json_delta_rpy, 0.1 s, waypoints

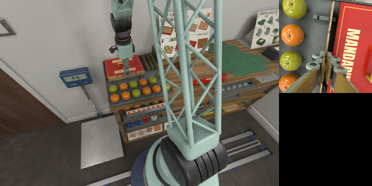R 630 -76 59, 0 0 -100, 96 -26 0, 2. Camera 44 171 640, 53 -32 -79, -52 -86 0

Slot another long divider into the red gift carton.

{"arm": {"position": {"x": 0.0, "y": -0.3, "z": 17.0}, "grip": 0.00}}
